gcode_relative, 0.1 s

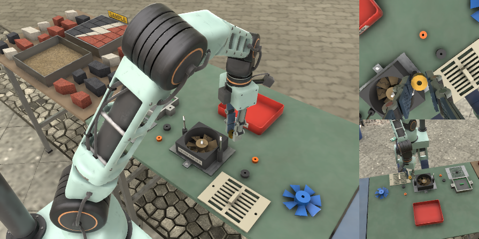R 484 -54 148, -1 1 -100, -39 -92 0, 26. Base. Camera -88 -404 812, 52 52 -68, 67 -74 -6

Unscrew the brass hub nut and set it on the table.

G91 G1 X3.8 Y-19.0 Z-15.4 A0.1 B-0.1 C-4.1 S16.7
